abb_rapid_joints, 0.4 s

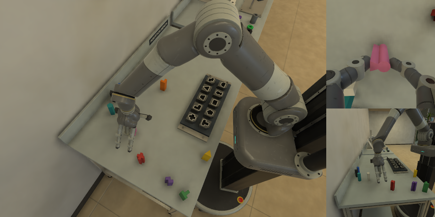R joints -3 44 1 101 -12 40 -90, 616 40 94, 1 0 -100, 8 100 0, 28, tips 0 -27 175, 30 115 165, 0 24 177, -30 115 165. Torso joints 883. Base. Camera 417 410 927, 7 -52 -85, -98 -19 3
MoveAbsJ [-3.2,43.8,1.3,101.0,-12.4,40.5,-90.0], vmax, fine, tool0;
g_MoveTo 28.1;
Set_thumb [0.0,-27.2,175.2];
Set_index [30.3,114.8,164.6];
Set_middle [0.0,24.2,177.3];
Set_ring [-30.3,114.8,164.7];
Set_torso [882.5];
Set_base [0.0,0.0,0.0];

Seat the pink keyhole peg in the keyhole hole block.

MoveAbsJ [-0.4,33.3,-2.2,109.6,-9.5,42.7,-83.2], vmax, fine, tool0;
g_MoveTo 13.1;
Set_thumb [0.0,-12.9,170.6];
Set_index [30.3,101.8,173.0];
Set_middle [0.0,3.9,169.7];
Set_ring [-30.3,101.9,173.0];
